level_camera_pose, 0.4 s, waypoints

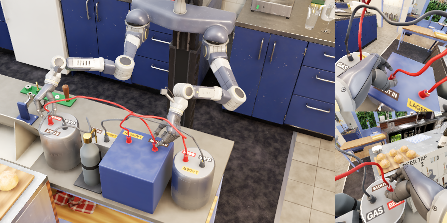R -477 1224 1312, 34 72 -61, -87 0 -49, 16, tips 15 24 124, 15 69 126, 6 43 71, -10 40 62, -21 39 56. L -5 1218 1166, -66 71 -23, -33 0 94, 16, tips 15 -25 124, 15 -68 126, 6 -43 70, -10 -41 62, -22 -40 57. Base. Camera 1488, 2 67 74, 100 -3 0
R381806578534572439413500451016t500500500i500500500m500500500r500500500l500500500 L499804541434571477467500594016t500500500i500500500m500500500r500500500l500500500 B500500500

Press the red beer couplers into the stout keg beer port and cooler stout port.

R381806578534572439413500451015t500502500m500501503r500500504l500500503 L499805541434571477467500594015m500500504r500500504l500500503
